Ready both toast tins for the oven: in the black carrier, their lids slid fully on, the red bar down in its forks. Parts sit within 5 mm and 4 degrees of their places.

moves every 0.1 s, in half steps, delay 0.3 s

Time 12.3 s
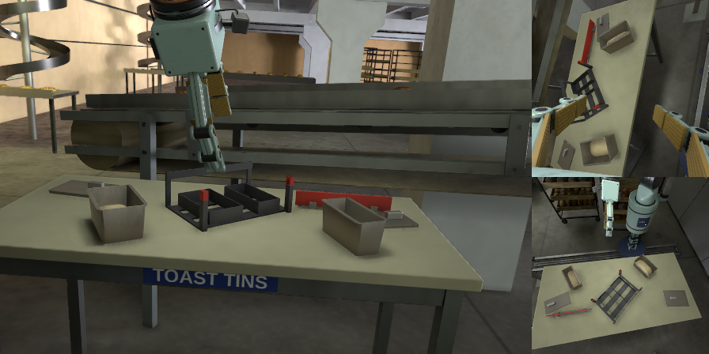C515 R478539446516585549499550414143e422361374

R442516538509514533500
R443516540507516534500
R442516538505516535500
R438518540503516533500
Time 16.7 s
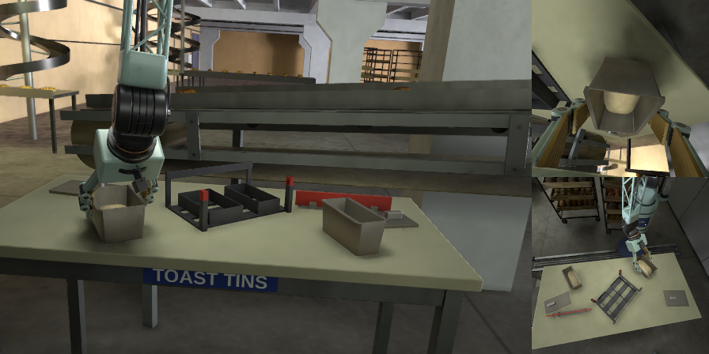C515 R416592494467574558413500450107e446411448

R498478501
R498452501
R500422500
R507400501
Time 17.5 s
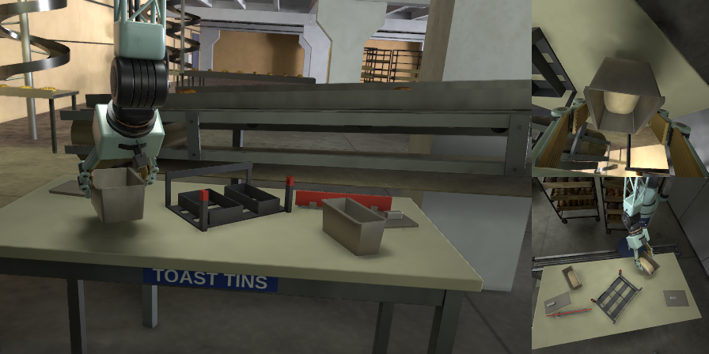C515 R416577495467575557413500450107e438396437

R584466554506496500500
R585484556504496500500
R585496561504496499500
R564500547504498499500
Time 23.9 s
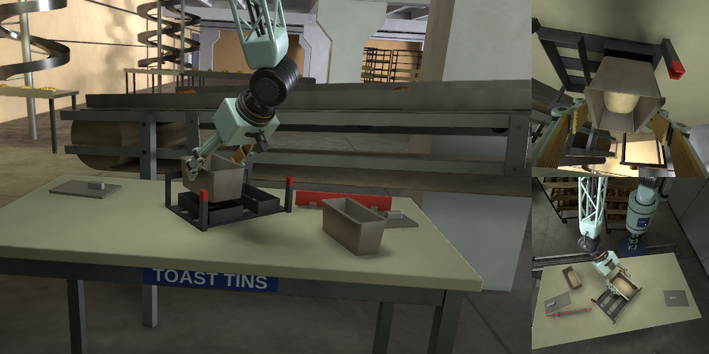C515 R468576529458573554421500438107e463413438

R495536504
R498538501
R502536499
R501534497
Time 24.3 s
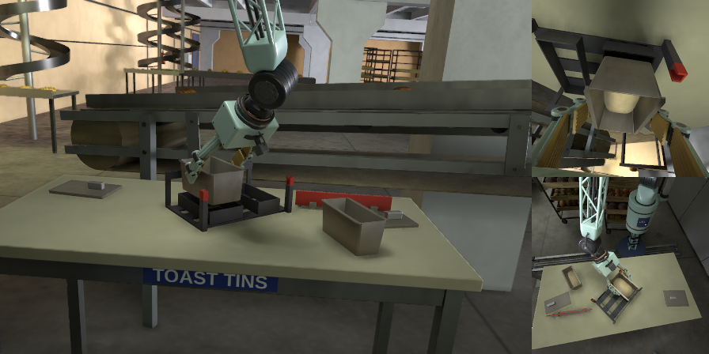C515 R468579529458573553422500438107e464415439

R501524497
R500518500499500498512
R500508500
hold
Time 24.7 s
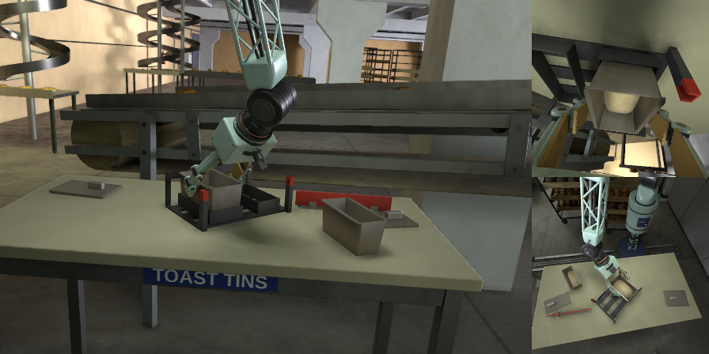C515 R467588530457573553422500438107e467422443

hold
hold
hold
R501480497
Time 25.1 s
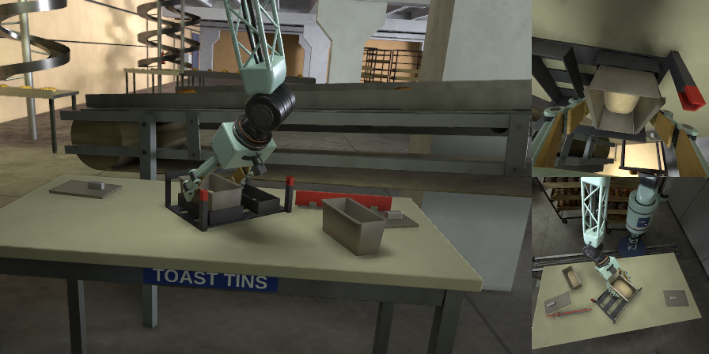C515 R467590530458574553422500438119e467423444

R504456494
R510430487
R518416486
R534418478499502503500
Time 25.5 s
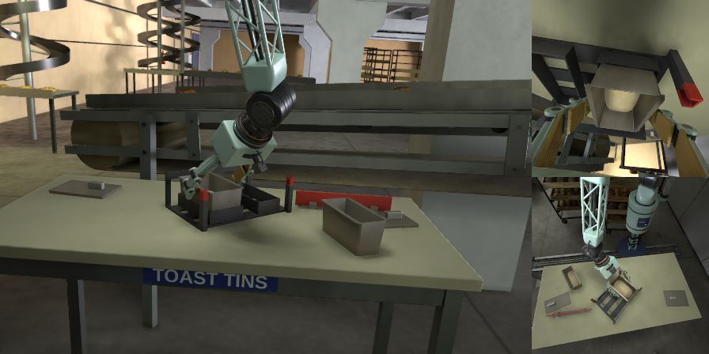C515 R468587529458573553422500438119e467422443

R555432469501504502500
R576460465501506502500
R588484460501506504500
R592500461503506503500
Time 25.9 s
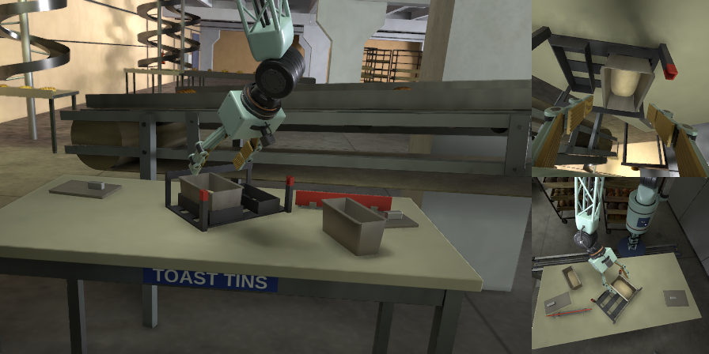C515 R473570525459574554420500439119e464410434

R593506458503508501500
R591506459503508501500
R594508460503508501500
R593508458503508501500
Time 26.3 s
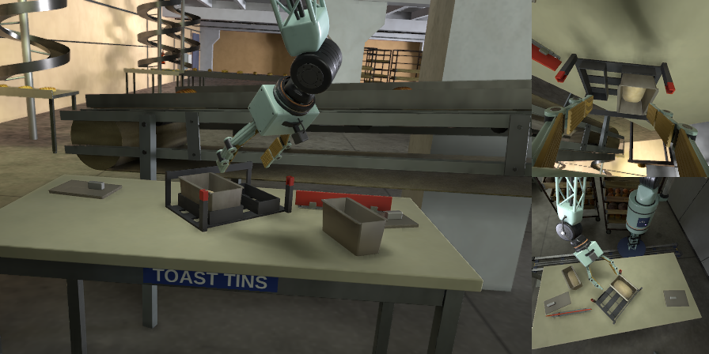C515 R492567516461572557418500443119e472409424

R591508459502510499500
R592508461502510499500
R592506461502510499500
R592506461502510499500
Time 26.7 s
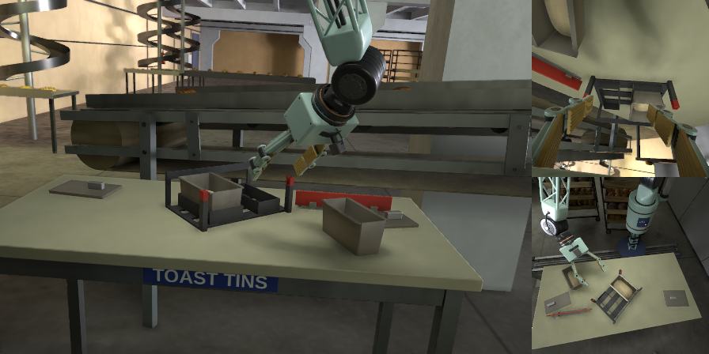C515 R513568507463571560415500448119e483414416

R589508460502508499500
R591508459502508499500
R591508459502510499500
R588508462502510499500
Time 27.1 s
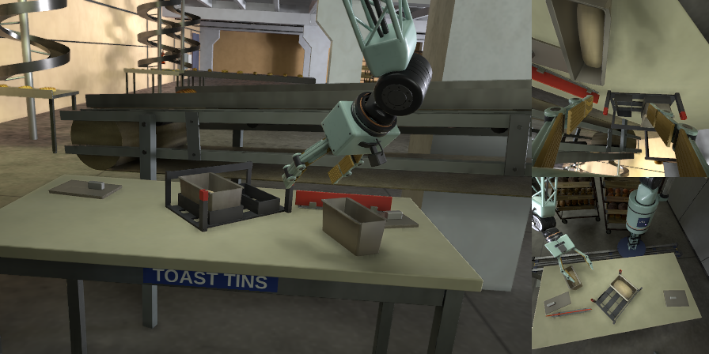C515 R533570498466570563412500453119e493420408

R581508465502510499500
R560516478
R533522491
R513518499501504497500
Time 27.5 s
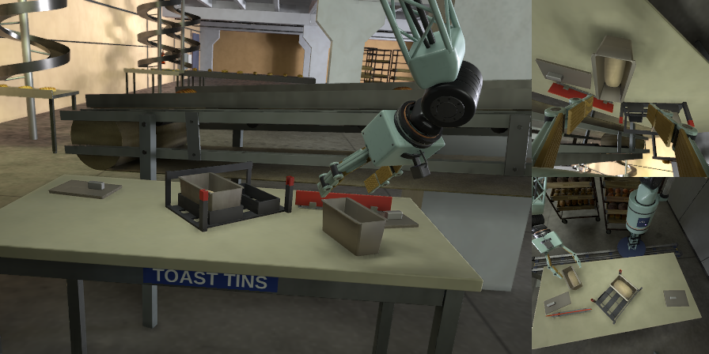C515 R552571489469569566409499458119e503427401

hold
hold
hold
hold
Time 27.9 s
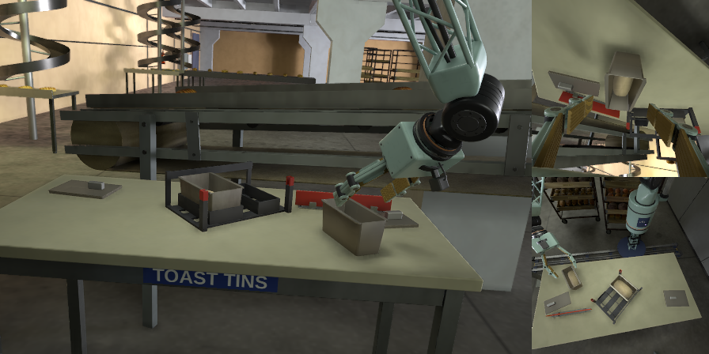C515 R559575487471568567408500460119e508433398

hold
R497516508500500500482
R493532516
R491544521
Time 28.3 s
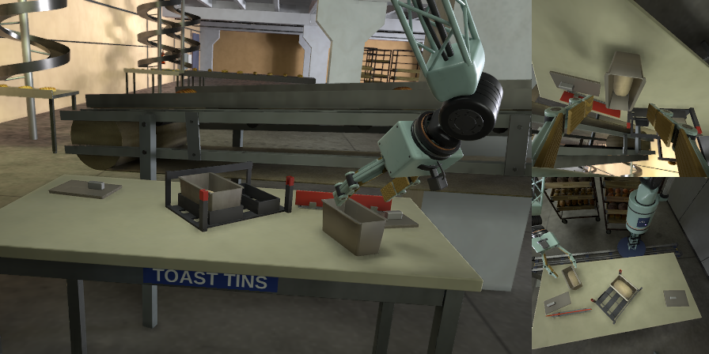C515 R559575487472568567408500461119e508432398

R491546521
R491548521
R490546519
R493534514
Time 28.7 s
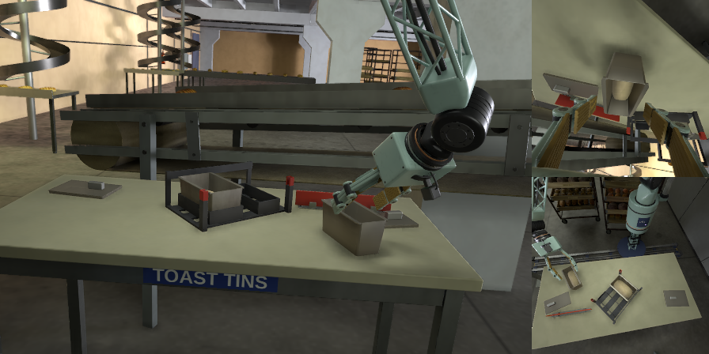C515 R557582490471568567408500461101e509436401

R496520510
R498510505
R498504501
hold
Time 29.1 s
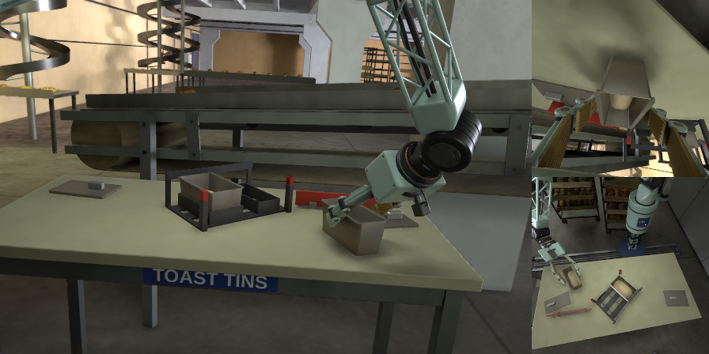C515 R556590494471568567408500461101e511443404

R499500498498500501469
hold
R500500500500500500500
hold
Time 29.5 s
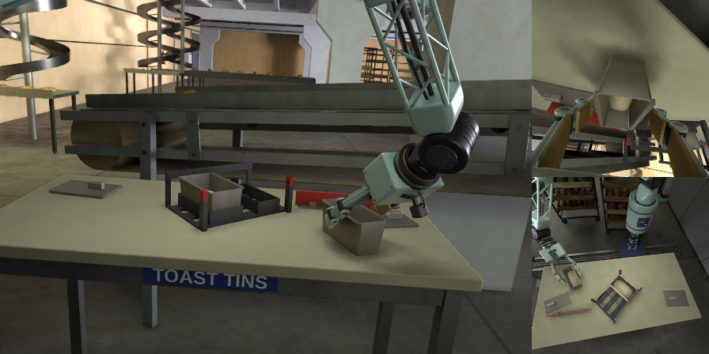C515 R556591495472568567408500461101e511443405

hold
hold
hold
hold
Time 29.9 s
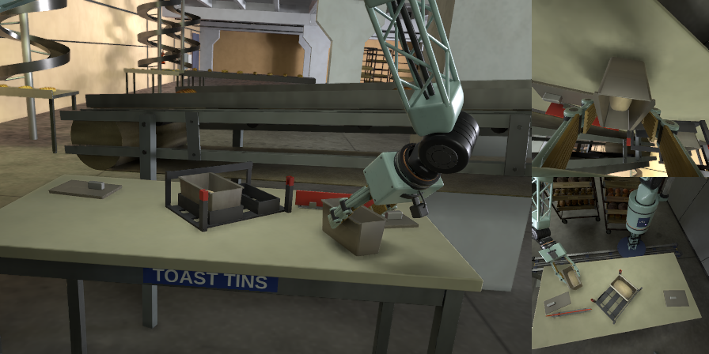C515 R556591495471568567408500461082e511443405

hold
hold
hold
R502478499
R500454500
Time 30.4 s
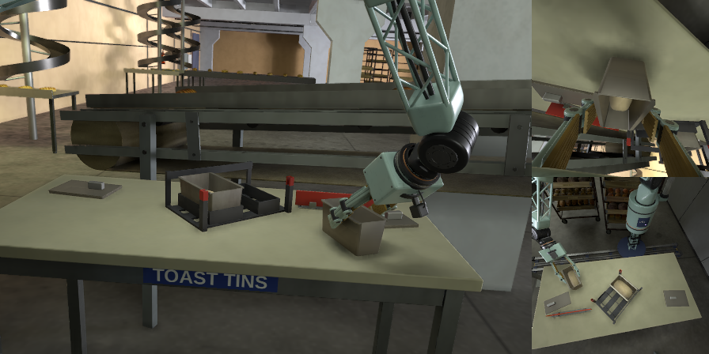C515 R556591495471569567408500461081e511443405

R498424501
R497404503
R487400512
R473406524500496500500
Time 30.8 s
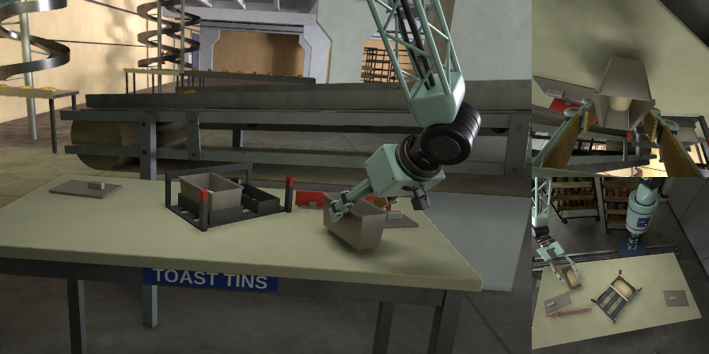C515 R556585494472568567408500461081e510440404

R454426542501492502500
R440446554501490502500
R433468564503490501500
R427482566503490501500
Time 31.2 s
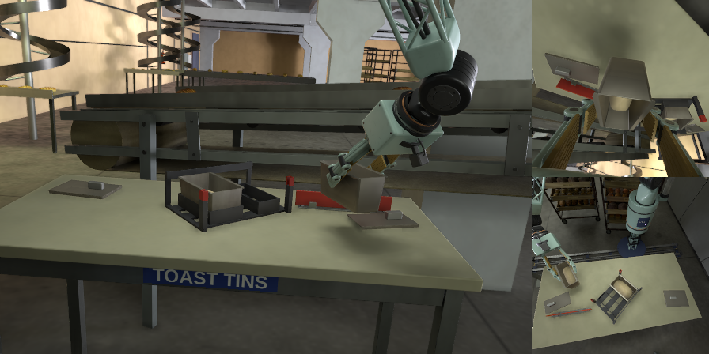C515 R551565498471569566408500460081e501426403

R427492566503490501500
R426494567501490502500
R426492567501490502500
R426492567502490499500
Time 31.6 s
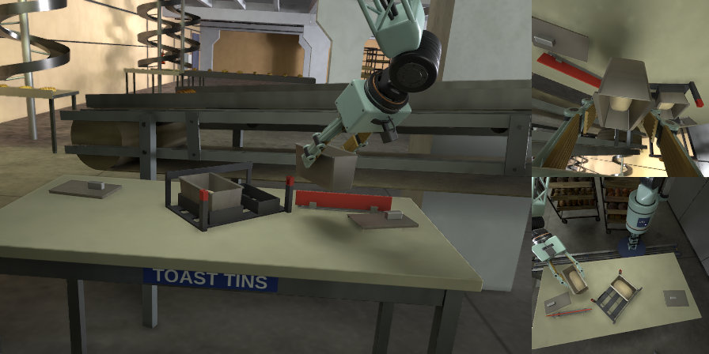C515 R536559512466569564411500454081e492420411

R427494566502490499500
R427494566501492502500
R426494567501492502500
R427498566503490501500
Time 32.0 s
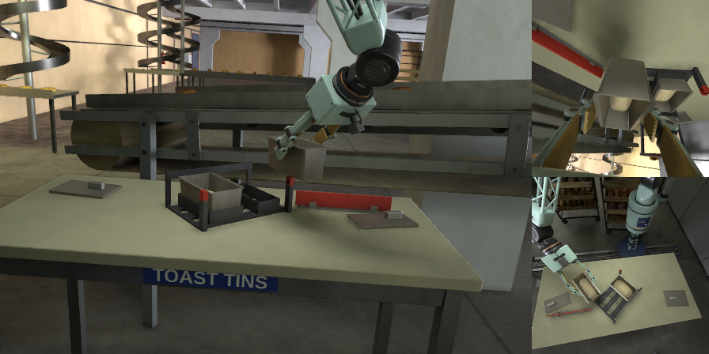C515 R520558527462569561415500447081e484420422

R432512562503490501500
R440534554501492502500
R457558537503496501500
R476570520503498501500
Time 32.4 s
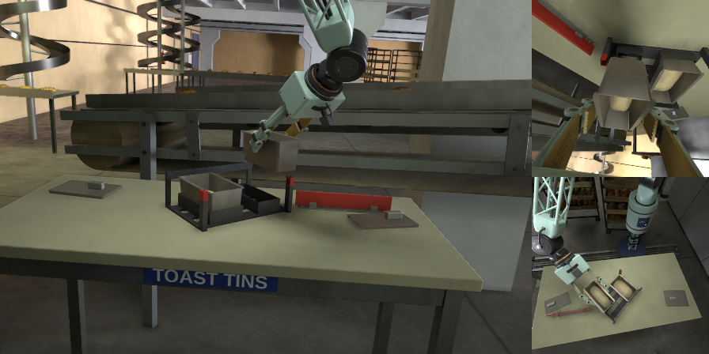C515 R504558542457569558419500441081e477420432

R491562506
R500546500
R503522497
hold
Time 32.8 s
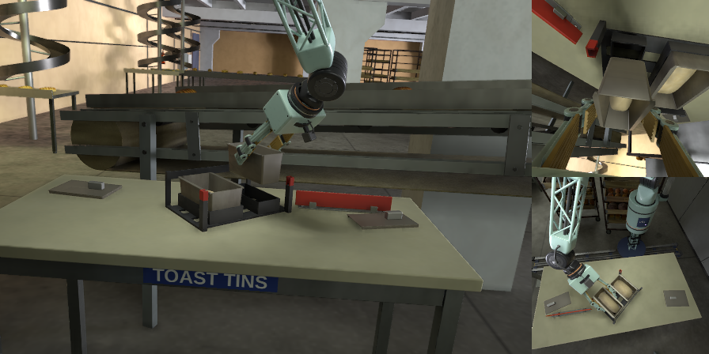C515 R495571550454569557422499438081e475429441

R501496497499500498500
hold
R500500500
R497510503
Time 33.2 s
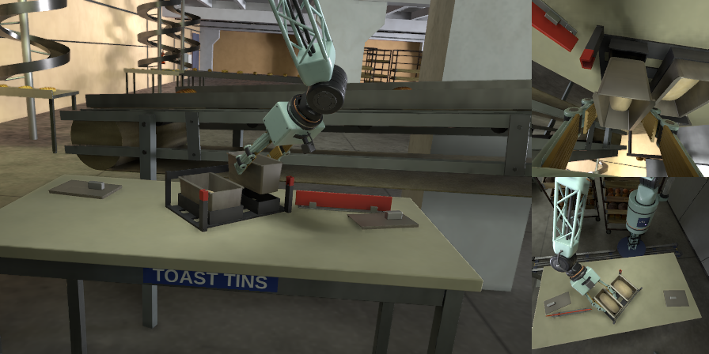C515 R495576550454568557421499438081e477433443

R495524504
R497536503
R498542501
R500540500
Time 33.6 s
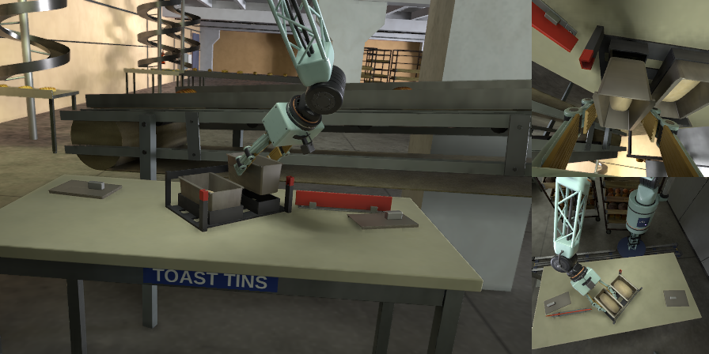C515 R495578550455569557422500438081e477433444

R500532500
R501524497
R500518500500500500513
hold
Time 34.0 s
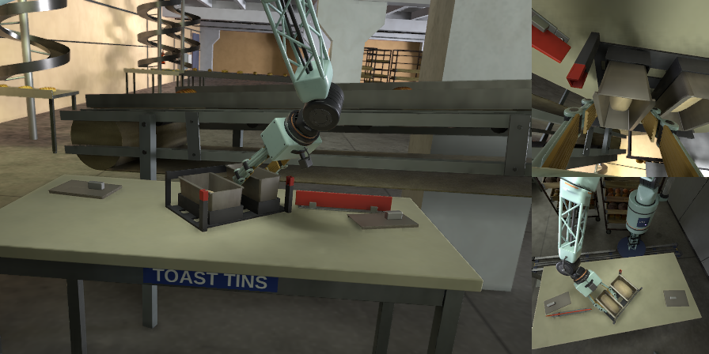C515 R495587551454568557422499438081e479439446

hold
R499502498
hold
hold
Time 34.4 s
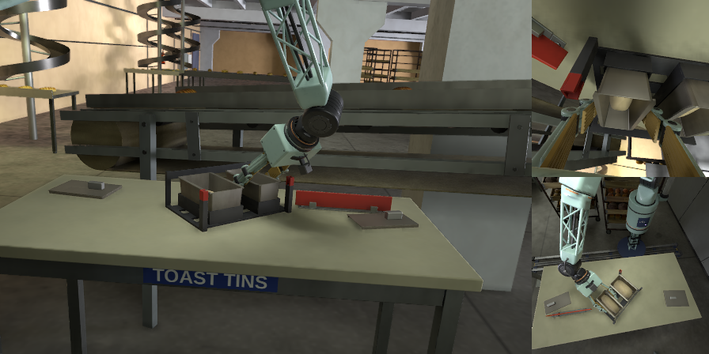C515 R495590551454568557422500438094e480442447

hold
R503478497
R505454496
R507424491
R505410491
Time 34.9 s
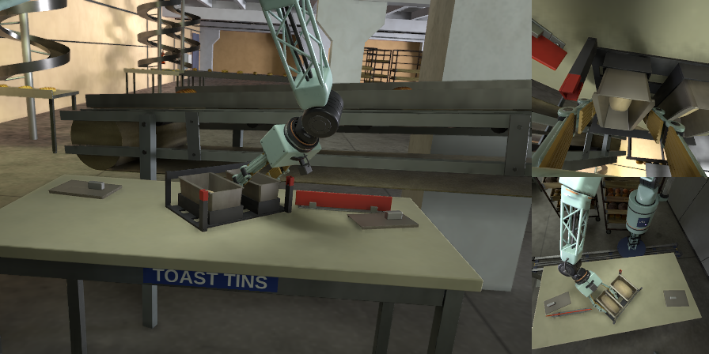C515 R495590550454568557422499438094e480442447

R490402496500496500500
R470408501500490500460
R441436515498484501460
R418464527498480501460
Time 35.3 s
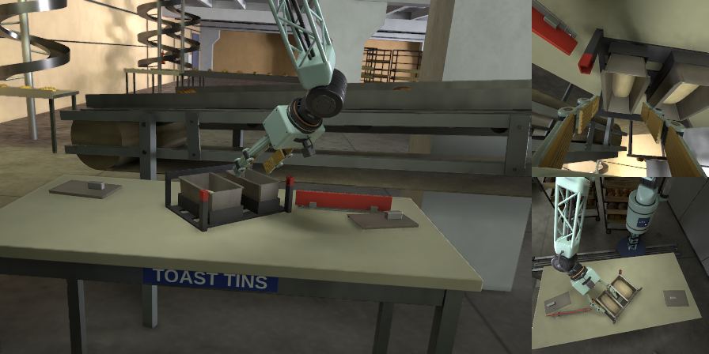C515 R496575549455568557421500438095e477432442

R404494534498476501468
R404510534500476500500
R405518532500478500500
R402520529501478502500
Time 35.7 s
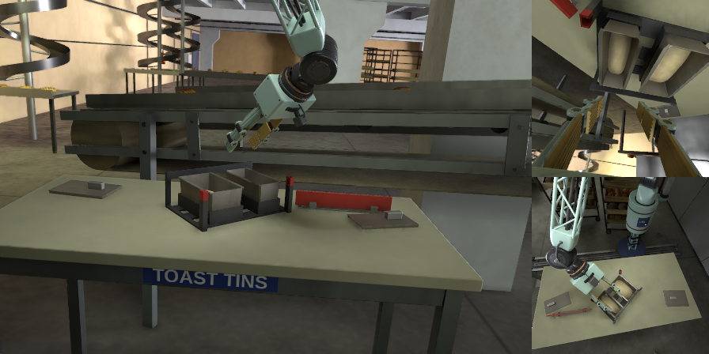C515 R484561552450569553428500431069e468423442

R400520525501480502500
R401522521500480500500
R400520514500480500500
R399518513500480500500
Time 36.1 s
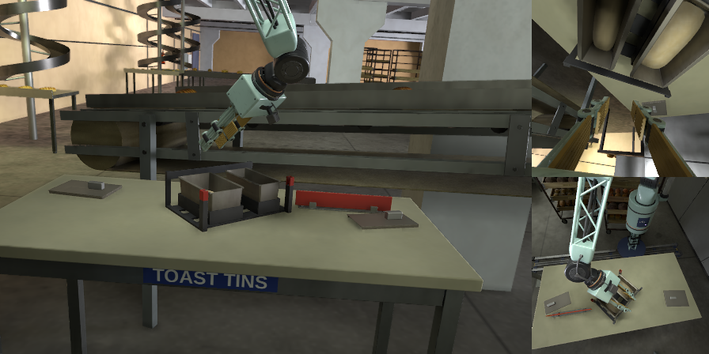C515 R463563558443570543440500420051e459425452

R400518508500480500500
R398518504500482500500
R400518499501482502500
R400516497499482503500
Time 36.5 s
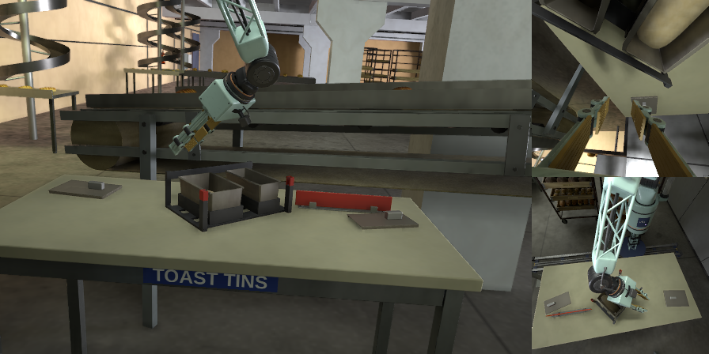C515 R441568562437570534453500412051e450428460

R399516495498482501500
R399518495500482500500
R401518495500482500500
R403520494500482500500
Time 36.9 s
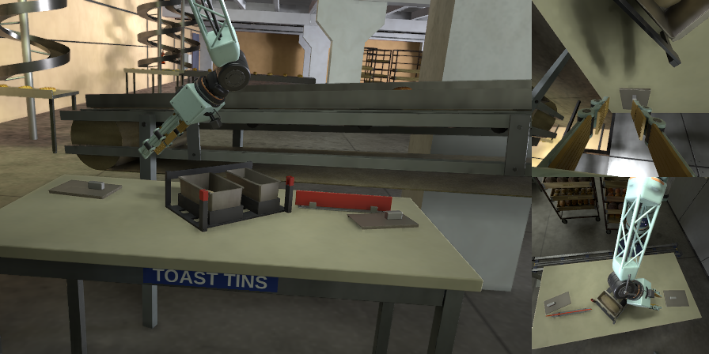C515 R419572563433570525466500406051e439429467

R412534497500486500500
R428548499498490501500
R455552501499494503500
R477542501501498502500
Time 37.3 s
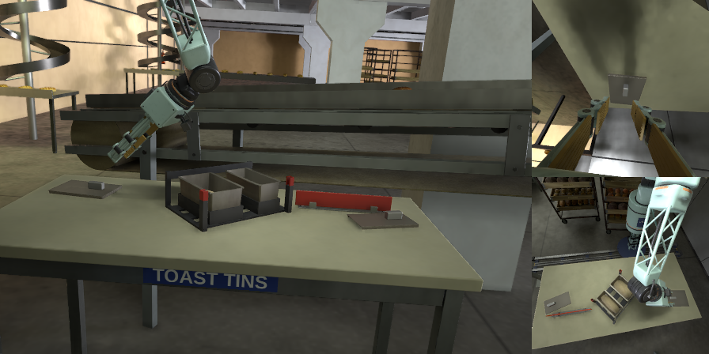C515 R397576561431571515479500402051e427430473

R494522500
R500506500
hold
hold
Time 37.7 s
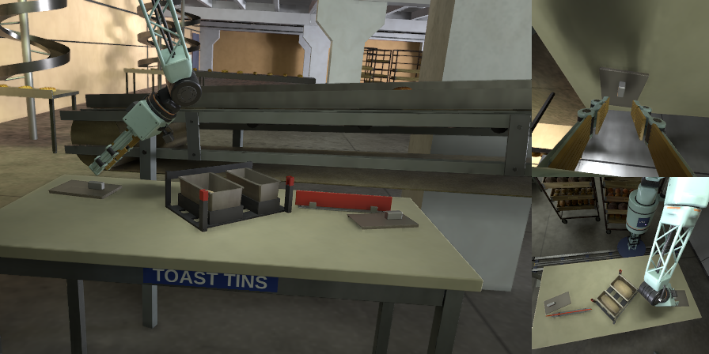C515 R386586561430571511484500401051e421437479

R494516502500500500483
R486530503
R483540505
R483540505
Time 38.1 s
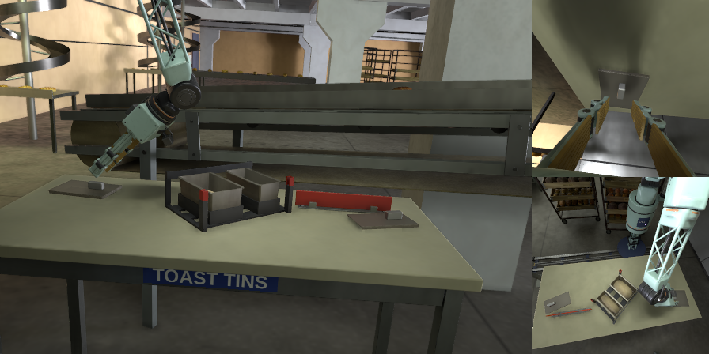C515 R385587561430571512484500401051e421437479

R486532503
R488522503
R493510499
hold
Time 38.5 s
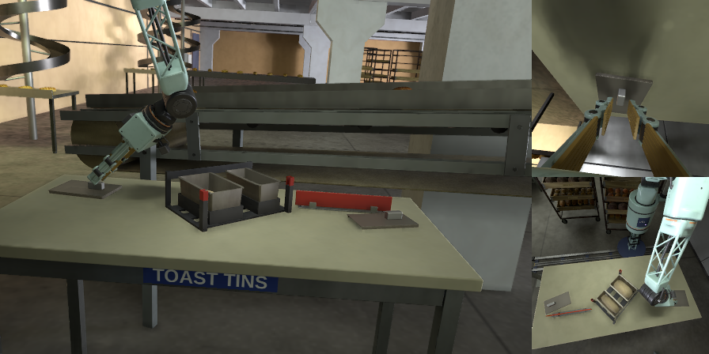C515 R382595562430571511484500401034e420443482

hold
R503498501500500500472
hold
R500500500
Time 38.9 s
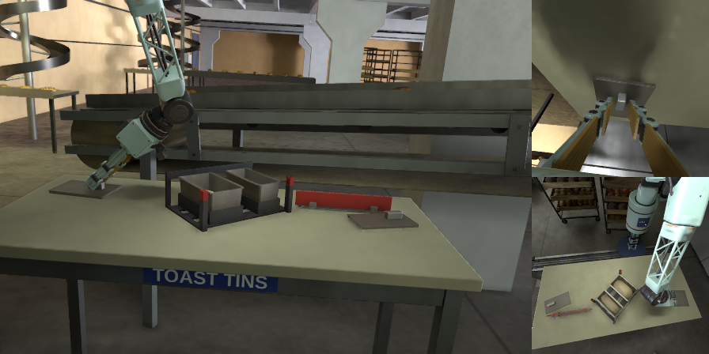C515 R381598562430571511484500401034e419445483

hold
hold
hold
hold
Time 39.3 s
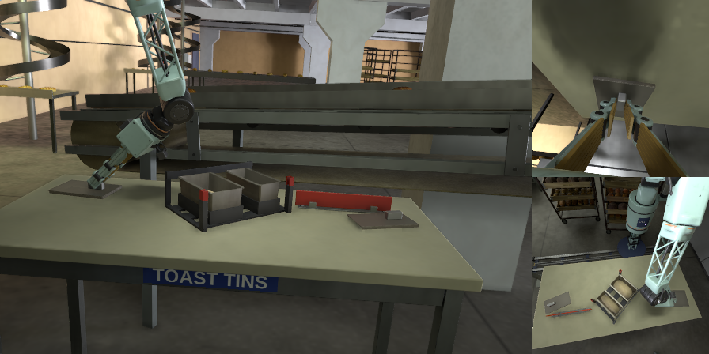C515 R381598563430571511484500401017e420445483

hold
hold
hold
R500478500
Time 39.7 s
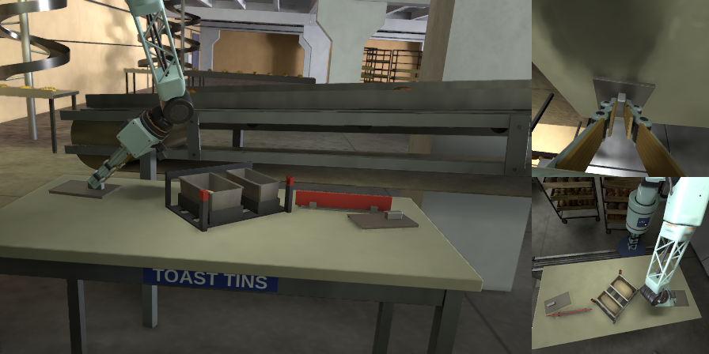C515 R381598563430571511484500401016e419445483

R500452500
R503422497
R506406498500500500500
R519402488500502500500
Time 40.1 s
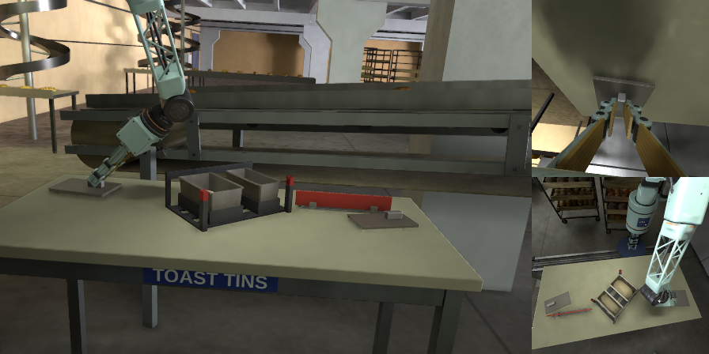C515 R381595563430570512484500401016e419444483

R536410477498506501500
R559430463499510503500
R575454455499512503500
R585476449499512503500
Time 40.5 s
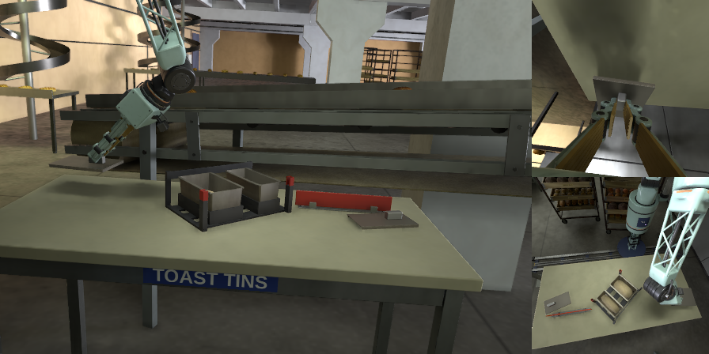C515 R384575561431572514481501402016e418429475

R589490447498512501500
R590498444498514501500
R590498444497514499500
R590500444497514499500
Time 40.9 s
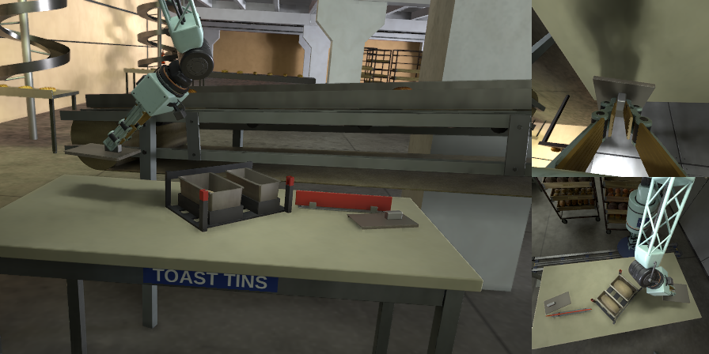C515 R400566550433571521471501404016e426417463

R589500447497514499500
R588500445497514499500
R590498444497514499500
R588500445497516499500
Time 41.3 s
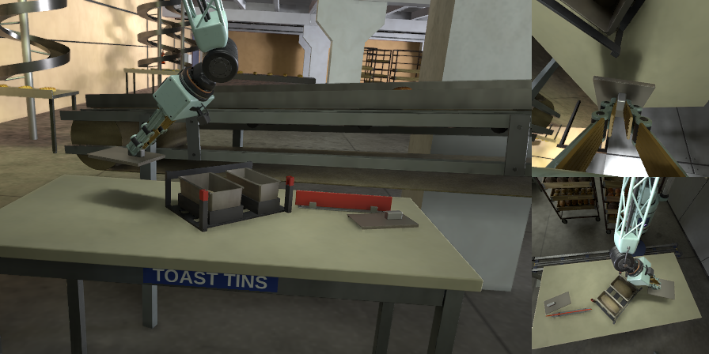C515 R419566538435570529460501408016e438412453

R588500445497514499500
R590498444497514499500
R590498446497516499500
R589498447497516499500
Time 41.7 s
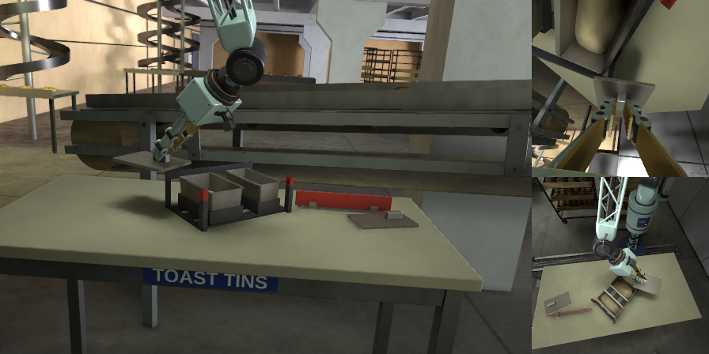C515 R439565526439570537449500414016e450408443

R588498445499514498500
R590500444499514498500
R588500445498516501500
R588500445498516501500
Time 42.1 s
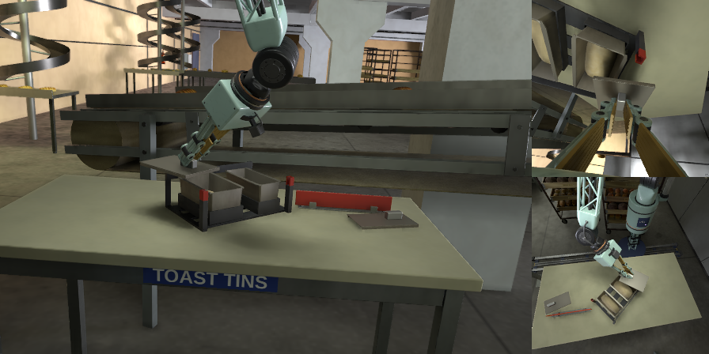C515 R458565514444571543439500421016e460406432

R588498445499516498500
R589498447499516498500
R587502448497516499500
R578518453497514499500
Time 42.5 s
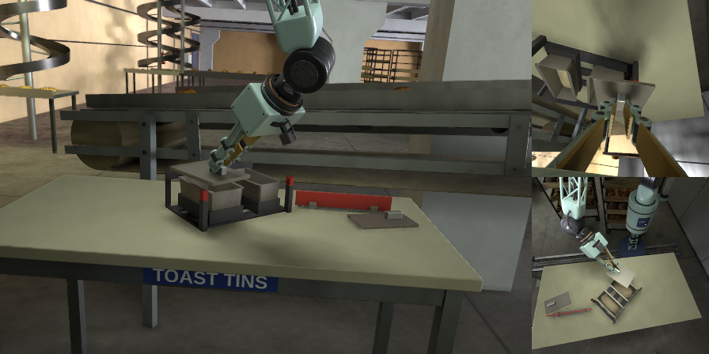C515 R478564502449570550430500429016e471406421

R564536461499510498500
R539546478499508498500
R514544492
R500526500
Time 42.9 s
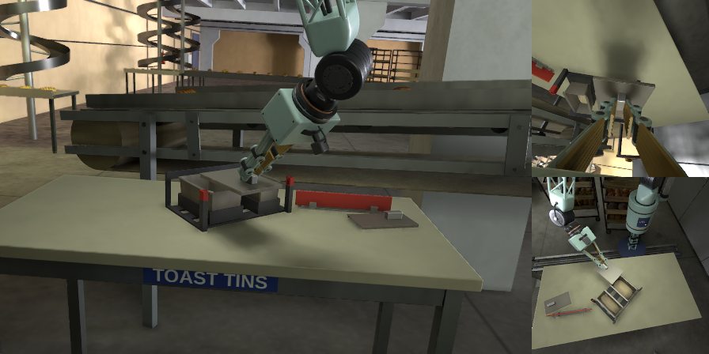C515 R496567491455571555423500437016e480407410

R498508501499500498500
hold
hold
R496508506
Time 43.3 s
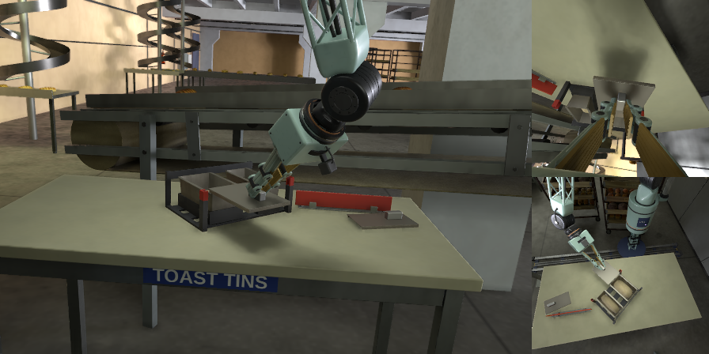C515 R499574489456571556421500439016e486412410

R493516509
R489516515
R487512516
R484506519
